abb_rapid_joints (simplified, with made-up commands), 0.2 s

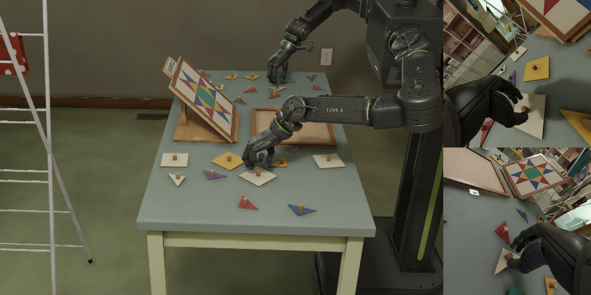R joints 88 83 -110 132 61 -39 22, 404 -247 35, 0 0 -100, 81 59 0, 18, tips 12 24 104, 20 53 106, 5 55 105, -8 34 56, -18 33 50. L joints 53 83 -68 113 56 -47 42, 488 377 39, 0 -1 -100, -100 0 0, 25, tips 12 -21 104, 20 -57 106, 5 -58 105, -8 -34 56, -18 -33 51. Torso joints 648. Base. Camera 540 1665 797, 3 -88 -48, -100 -4 0
T_ROB_R: MoveAbsJ [88.1,83.2,-109.7,131.6,61.3,-38.8,22.4], v10, fine, tool0;
T_ROB_R: g_MoveTo 17.8;
T_ROB_R: Set_thumb [12.3,23.7,104.3];
T_ROB_R: Set_index [19.9,53.5,105.7];
T_ROB_R: Set_middle [5.2,54.7,105.4];
T_ROB_R: Set_ring [-8.5,33.8,56.0];
T_ROB_R: Set_little [-17.8,32.5,50.5];
T_ROB_L: MoveAbsJ [53.2,82.6,-68.2,113.0,55.7,-47.4,42.2], v10, fine, tool0;
T_ROB_L: g_MoveTo 24.5;
T_ROB_L: Set_thumb [12.3,-20.6,104.3];
T_ROB_L: Set_index [19.8,-57.5,105.6];
T_ROB_L: Set_middle [5.2,-58.0,105.3];
T_ROB_L: Set_ring [-8.4,-34.0,55.7];
T_ROB_L: Set_little [-18.3,-32.5,50.6];
Set_torso [647.9];
Set_base [0.0,0.0,0.0];

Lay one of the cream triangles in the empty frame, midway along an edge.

T_ROB_R: MoveAbsJ [86.4,82.7,-110.5,130.8,58.9,-37.2,23.5], v50, fine, tool0;
T_ROB_R: g_MoveTo 10.2;
T_ROB_R: Set_thumb [12.3,27.7,104.3];
T_ROB_R: Set_index [19.9,47.5,105.7];
T_ROB_R: Set_middle [5.2,49.7,105.4];
T_ROB_R: Set_ring [-8.5,33.9,56.0];
T_ROB_R: Set_little [-17.6,32.5,50.6];
T_ROB_L: g_MoveTo 25.0;
T_ROB_L: Set_thumb [12.3,-20.3,104.3];
T_ROB_L: Set_index [19.8,-57.6,105.6];
T_ROB_L: Set_middle [5.2,-58.2,105.4];
T_ROB_L: Set_ring [-8.4,-34.0,55.8];
T_ROB_L: Set_little [-18.0,-32.5,50.5];
Set_base [-0.1,0.0,0.0];
